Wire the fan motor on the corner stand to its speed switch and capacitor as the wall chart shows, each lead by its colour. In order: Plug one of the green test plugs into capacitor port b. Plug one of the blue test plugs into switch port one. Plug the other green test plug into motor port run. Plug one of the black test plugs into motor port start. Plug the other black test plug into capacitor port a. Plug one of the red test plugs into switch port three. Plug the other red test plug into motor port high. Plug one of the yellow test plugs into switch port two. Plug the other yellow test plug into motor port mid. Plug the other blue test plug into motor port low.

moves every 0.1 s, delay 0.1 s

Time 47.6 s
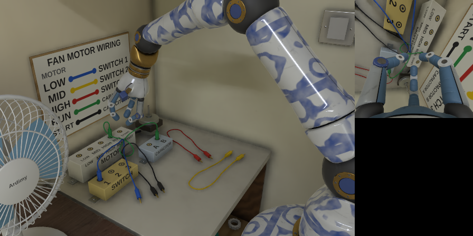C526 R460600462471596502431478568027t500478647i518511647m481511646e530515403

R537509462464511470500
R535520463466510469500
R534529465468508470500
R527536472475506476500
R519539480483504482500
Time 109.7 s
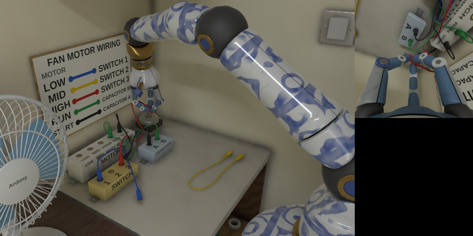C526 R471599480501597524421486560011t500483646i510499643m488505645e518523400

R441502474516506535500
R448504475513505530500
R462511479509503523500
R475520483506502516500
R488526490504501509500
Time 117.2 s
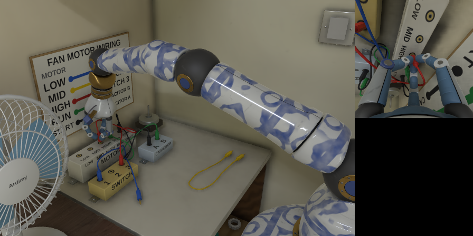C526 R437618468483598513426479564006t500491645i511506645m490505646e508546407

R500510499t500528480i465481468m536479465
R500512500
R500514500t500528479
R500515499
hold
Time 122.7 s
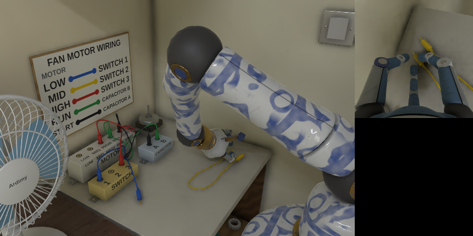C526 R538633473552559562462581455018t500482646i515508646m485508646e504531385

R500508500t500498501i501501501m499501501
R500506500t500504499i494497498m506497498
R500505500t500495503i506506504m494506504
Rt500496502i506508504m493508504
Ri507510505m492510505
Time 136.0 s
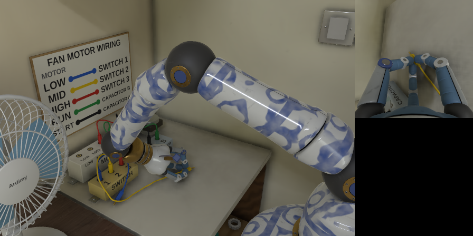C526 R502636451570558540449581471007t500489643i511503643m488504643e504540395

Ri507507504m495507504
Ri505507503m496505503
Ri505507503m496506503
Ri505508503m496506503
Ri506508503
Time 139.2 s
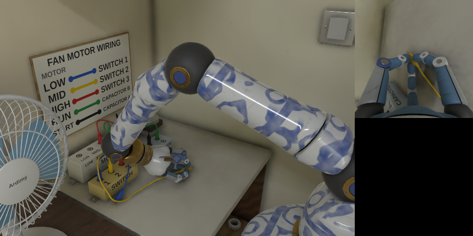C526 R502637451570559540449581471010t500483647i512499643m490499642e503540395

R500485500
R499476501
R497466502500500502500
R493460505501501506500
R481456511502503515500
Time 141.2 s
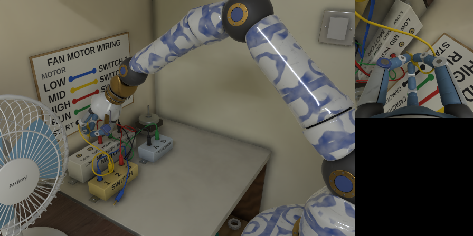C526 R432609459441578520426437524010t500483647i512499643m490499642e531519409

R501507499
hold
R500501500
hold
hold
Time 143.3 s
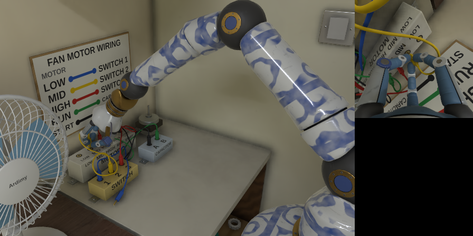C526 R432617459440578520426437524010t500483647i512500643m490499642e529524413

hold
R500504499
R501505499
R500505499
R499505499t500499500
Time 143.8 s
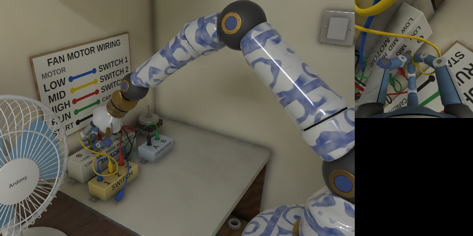C526 R432618459440577521426437524010t500484647i512500643m490499642e529524413

R500504500t500498500
hold
R500503500
hold
Rt500501500
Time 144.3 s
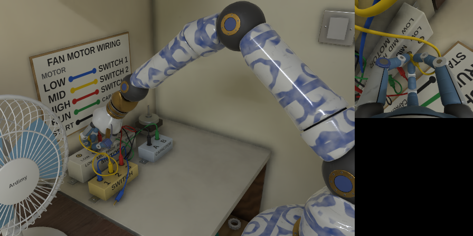C526 R432618459440577520426437524011t500482647i512500643m490499642e528525413

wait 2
R501505499
R501507499
R502509500
R502510500
R501510500
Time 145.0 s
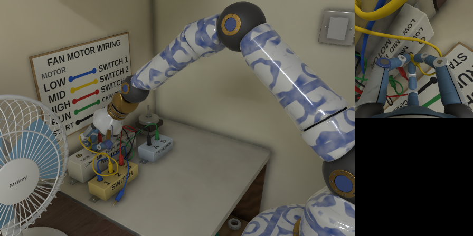C526 R432619459440577521427436524010t500483647i512502644m490501642e529525414

R499510501
R499509500
R499509499
Rt500499500
R500509499t500497501
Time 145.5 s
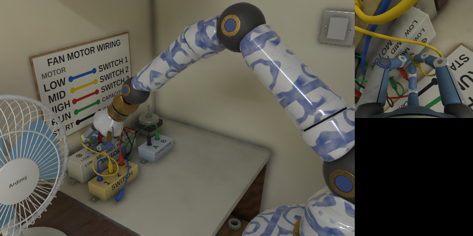C526 R432620459440577521427436524009t500485646i511502643m490502643e529525414

Rt500494502
R500508500t500492502
Rt500490503
Rt500488504
hold
R501508499
hold
Rt500494502i502506502m499505501
R501505499t500493502i508510504m490510505
R500502500t500492503i509511504m489512505
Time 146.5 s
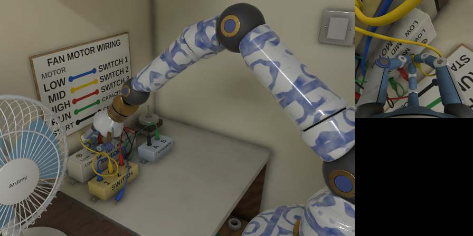C526 R432621459440577521427436524009t500485645i512503644m490502643e528526414

R499499500t500489504i508509503m490510504
R500498500t500489505i502502501m493508503
R502497499t500489504i499498499
R505494499t500489504i497497499m497502501
R508488498m499499499
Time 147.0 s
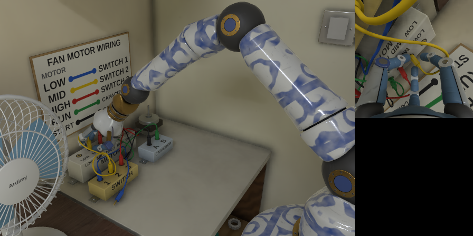C526 R433620458440578520426437524029t500482646i519512647m479515649e529525413

R510480497i499499500m501498499
R509471497t500502500m503496499
R508467496498501500500t500506498m504496499
R509468491493504501500t500506498
R513473483485509502500t500504498
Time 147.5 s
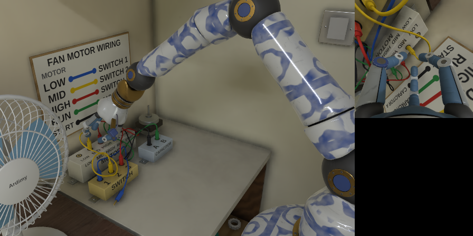C526 R437608457440578520427437525029t500476648i517510647m480512648e535517410

R520483472475516503500
R526492462466521504500
R529499456461524502500
R531504454458525500500
R530514454458526498500
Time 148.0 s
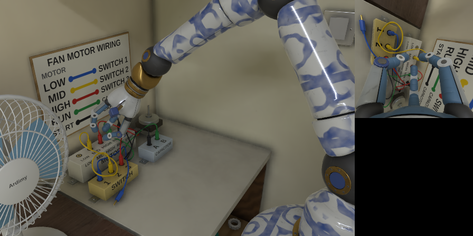C526 R448600440439579501445458572025t500480646i517510647m482511647e546507405

R530524456459525496500
R526532462465520495500
R520537471472515495500
R512539483483509497500
R505538492
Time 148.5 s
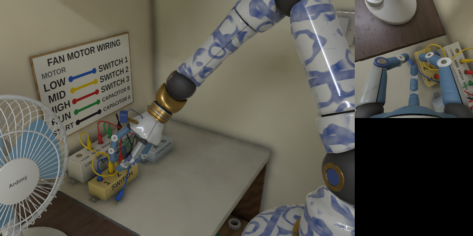C526 R462613419439575474481518597025t500480646i517510647m482511647e553509411

R501535498498500500500
R500531499499500500500
R501520501
R501510500
R500504500
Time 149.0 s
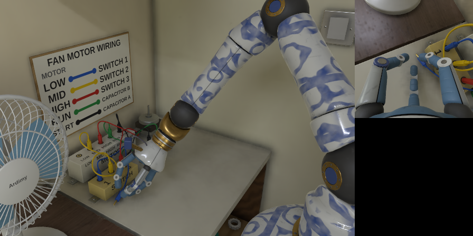C526 R464630416439573471485525596025t500480646i517510647m482511647e553521424

hold
hold
hold
R499500501t500501500i498499499m503498499
R498502503t500507497i491495496m510494495
R497504505t500502499i497498499m504498498
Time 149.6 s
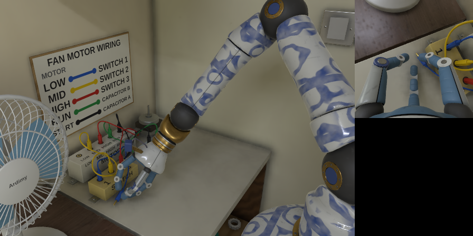C526 R463631417439574471485525596024t500480646i517510646m482510647e552522424

R496505506t500506497i492495496m508495496
R496505507499501500500t500497502i504502502m496502502
R496505507
R497504505m494503503
R498502503
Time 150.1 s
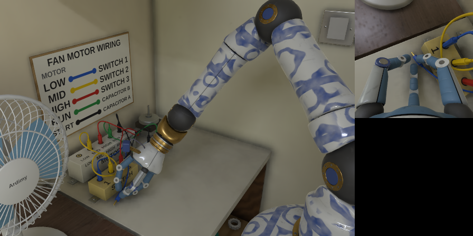C526 R462634420439573471485526596016t500483646i514508645m487508645e550524426

hold
hold
R500501500
R499502501
R499502501
R500501501
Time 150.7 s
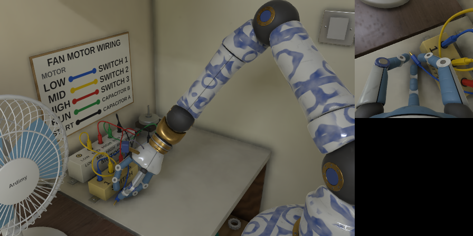C526 R461635421439573471485525596021t500481647i516509646m484509646e549525426

hold
hold
hold
Rt500501500i482490492m518490492
Ri479488487m522488487
Ri480489487m520489487
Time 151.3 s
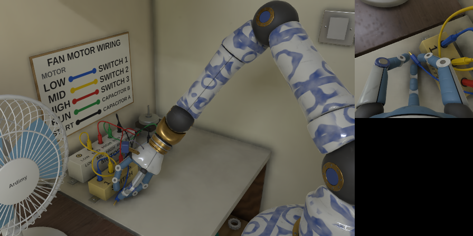C526 R461635421439573471485525596016t500481647i513507645m487507645e549526427

Rt500501500i487493490m513493490
Rm513496491
Ri488498492
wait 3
R500499499t500498500i512510507m488510507
R501498498i513510507m487510507
Rt500499500i511509506m488510506
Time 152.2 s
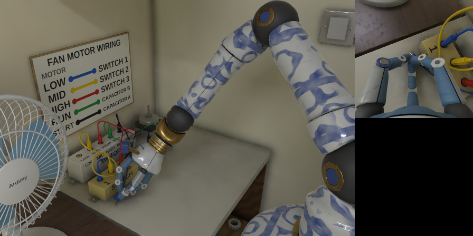C526 R461635421439573471485525596004t500482647i506499640m494499641e549526426

R501499499i505506503m495506502
Ri501503501
Rm501501500
R500500501
hold
hold
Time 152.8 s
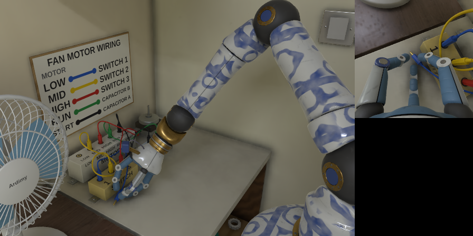C526 R461634420438573471485525596022t500481647i517509646m483509646e550525426

hold
R499501500500497500500
R499501501501494500500
R498502502501494500500
R498502502501494500500
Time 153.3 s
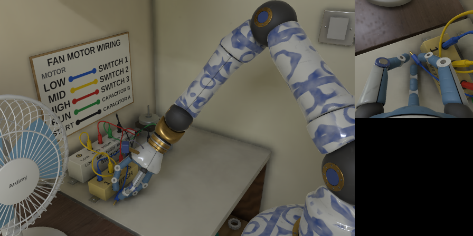C526 R461635421440574468480525595022t500481647i517509646m484509646e548526426

R498502502
R499502502
Ri500502501
Ri500503501
Ri500504501m499501501
hold
Rt500501500i489496499m509495500
Ri479490489m522488486
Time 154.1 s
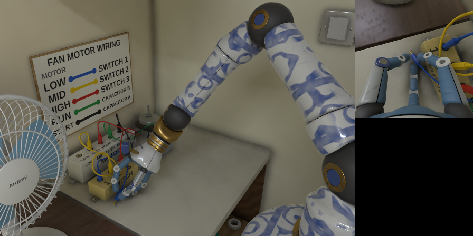C526 R460635421441574466476524594020t500481647i516507646m484509647e547527426

Rt500501500i481491489
Rm516493488
Ri484499492m514499492
Rm513502494
hold
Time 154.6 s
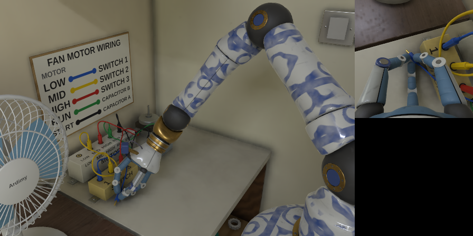C526 R460636422441574466476524594010t500482647i511501645m491499642e546527426

Ri484496491m512503495
hold
hold
Ri481493486m521496486
Ri480493486m522496485
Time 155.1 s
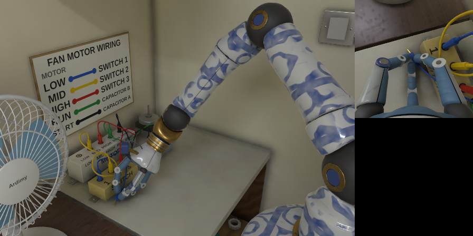C526 R460636422441574466476524594010t500482647i511502645m490499642e546527426

hold
hold
hold
hold
hold
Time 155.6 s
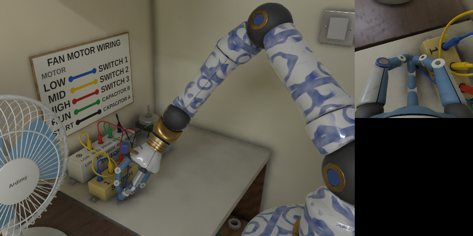C526 R460636422441574466476524594004t500482647i505501641m498495637e546527426

hold
Rm504503499
hold
hold
Rt500503498
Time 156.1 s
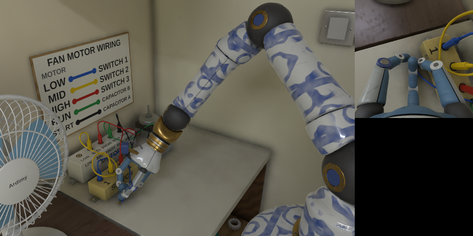C526 R460636422441574466476524594007t500482647i498501638m512491625e546527426

Rt500504497
Rt500484503i508502503m484512515
R501498499t500457505i502499500m485511515
R502497499t500447501i519508508m472518520
R503495498t500468497
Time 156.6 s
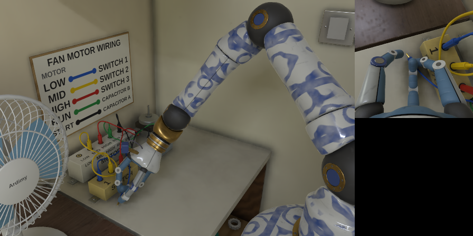C526 R460635421441574466476524594023t500456651i503506641m505495633e546526426

R503494497t500487496i512502504
R503495498
R503496499t500502499
R502497499t500507500
R501498499t500512500
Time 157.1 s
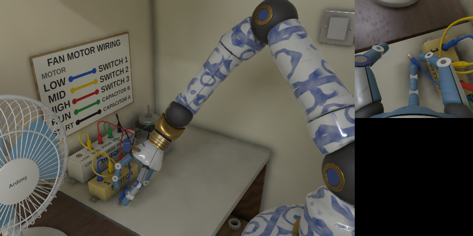C526 R462633420441574466476524594053t500436646i517510647m484509646e548524425

Rt500515500
Rt500514500
Rt500512500
Rt500512500
Rt500512500
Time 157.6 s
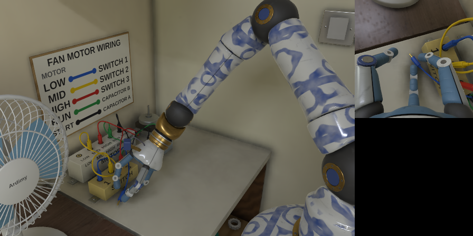C526 R462632420441574466476524594039t500456647i517510647m483509646e548524424

Rt500512500
Rt500512500
Rt500512500
Rt500509499i496498498m504498498
Rt500517492i477487486m522487486
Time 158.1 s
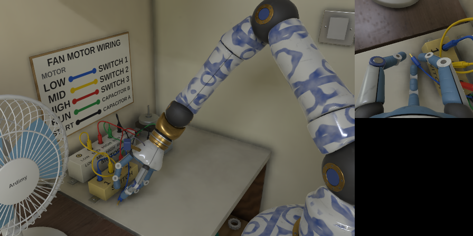C526 R462632420441574466476524594027t500475647i517510647m483509646e548524424

Rt500502500i501501500m499501500
Rt500502500i499499500m501499500
R501500500499500499500t500494504i509506506m491506506
R502501500498500497500i503502502m497502502
R502503501497500496500t500507497i491495495m509495495
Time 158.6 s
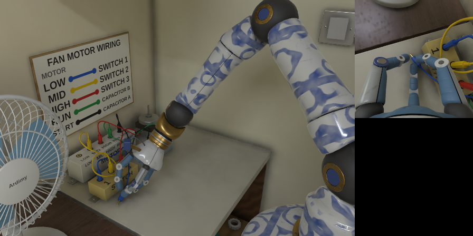C526 R462633420442574466476525594017t500480646i513507645m487507645e548524424

R502503501497500496500t500501501i502501501m498502501
R502502501497500497500t500503499i498499499m502499499
R501501500498500498500t500498502i507504503m493504503
hold
hold
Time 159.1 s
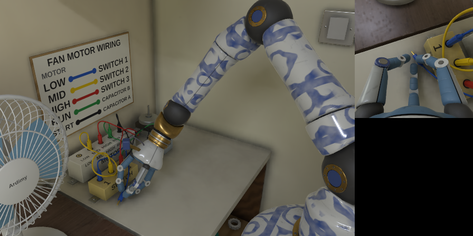C526 R463634421446575462478531593015t500482646i513507645m487507645e545524423

Rm498501501
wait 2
R499501501
R498503502
R498504502499501500500
R498504502
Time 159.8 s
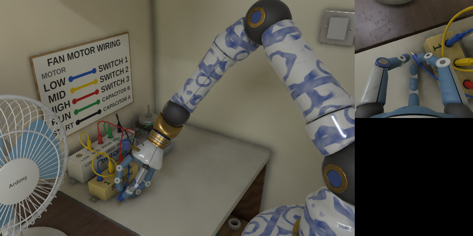C526 R463634421446575462478531593020t500482647i515509646m484509646e544524423

R498502502
R498501501
hold
Ri501501501
Rm500501501
hold
R500501500501500500500i501502501
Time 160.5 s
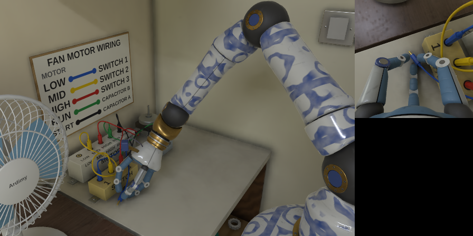C526 R462635422446575462479531593019t500482647i515508646m485508647e544526424

R499501500504500501500i502502501m500501500
R499500500507500501500
R499500500507500501500i502502501m499502500
R500500500507500501500m499501500
Ri502502501
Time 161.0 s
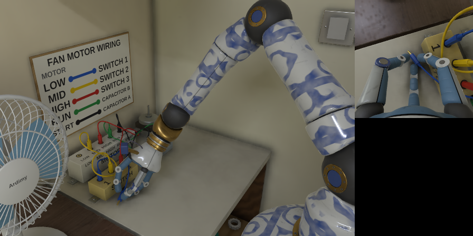C526 R462636422445578469479522595020t500482647i515509647m485509647e544524423

R500500500m499500500
Ri500501500
hold
hold
hold
Ri500500499
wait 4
Ri500501501
hold
Rm499500501
hold
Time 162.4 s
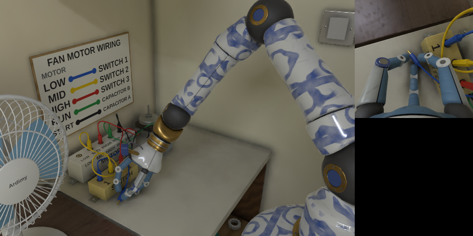C526 R462636422445578471478520596020t500482647i516509647m485509646e545523423

Ri499500500m500499500
R499501500t500506497i492495496m507496496
Rt500513494i483490491m516491491
Rt500518491i478487485m522488486
Rt500512493i481491487m519490488
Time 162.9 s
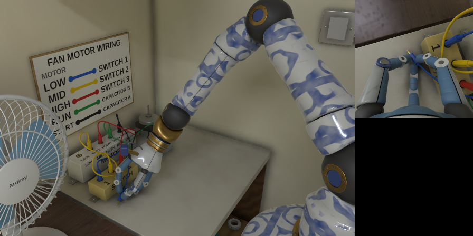C526 R462636422445578471478520596010t500488644i512505645m488506644e545524423

Rt500503499i487496493m513496493
Rt500496503i494500498m506500498
Ri495501498m505501498
Rt500495502i496502498m503501499
Rt500489504i485495492m515494492
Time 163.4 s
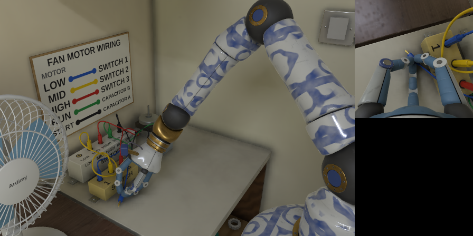C526 R462636422445578471478520596005t500492643i511503644m489503644e545524423

Ri478491484m522491484
Ri479491485
Ri479495486m521495486
Ri478498487m521498487
hold
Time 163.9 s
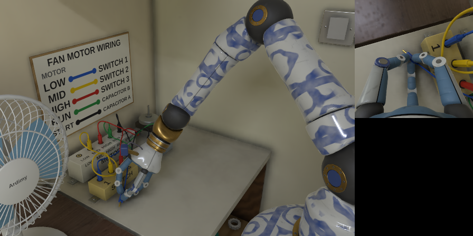C526 R462636422445578471478520596011t500481647i511498643m490499642e545524423

Rt500500499
hold
hold
Rt500500501
hold
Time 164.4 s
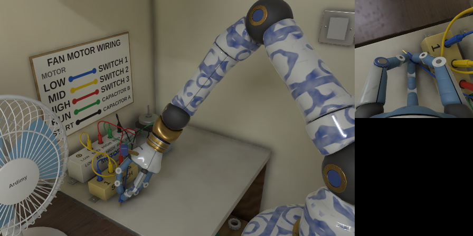C526 R462636422445578471478520596011t500481646i511498643m490499642e545524423

hold
hold
R501498499t500501499
R502493498
R503484498
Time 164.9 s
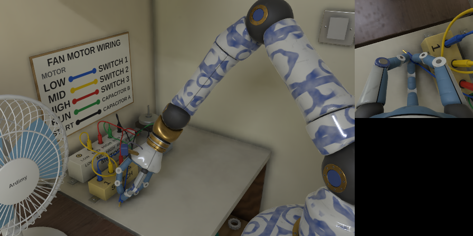C526 R462636422445578471479520596011t500481646i511498643m490499642e545523423

R503474498
R502465499
R500459499
R498458500501499501500
R494458503504498501500
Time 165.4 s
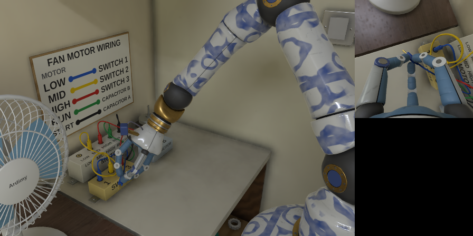C526 R463619421444578472478519596011t500481646i511498643m490499642e548513414

R482457510514495503500
R468459516525491506500
R456467521536487507500
R449476525543485506500
R446487526546485504500
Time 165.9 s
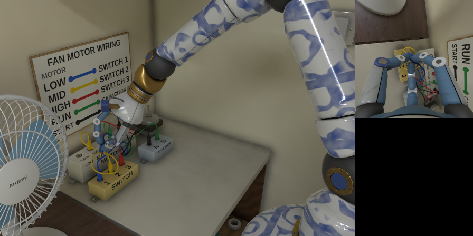C526 R448599430441580496463477590011t500481646i511499643m490499642e546504400

R447498526546486503500
R454510522541488501500
R463520517533491499500
R479526510521495499500
R493528506510498500500t500499501
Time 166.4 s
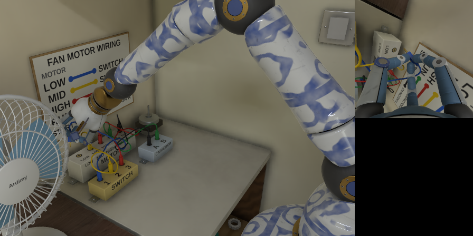C526 R424602442436568535447428544010t500482646i510500643m489498642e525511389

R502523506i479495487
R505516508m522500488
R506509509i480494487
R507503510
R506500508t500501500m521501488
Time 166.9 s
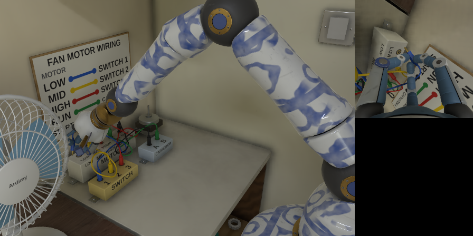C526 R425610446435566538447425540011t500481647i510501643m489497642e519516391

R504500506
R502500503
hold
hold
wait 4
R500501499505499499500
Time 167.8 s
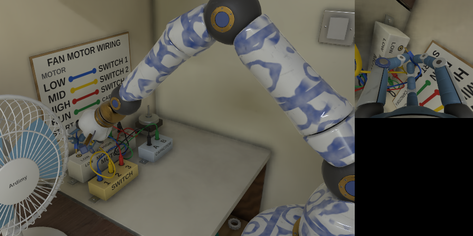C526 R426610449436566538447425540011t500481647i510501643m489497642e521516393

R500502499509498498500
R500504498513497498500
R501505498515496497500
R501504498515497497500
R501502499512498498500
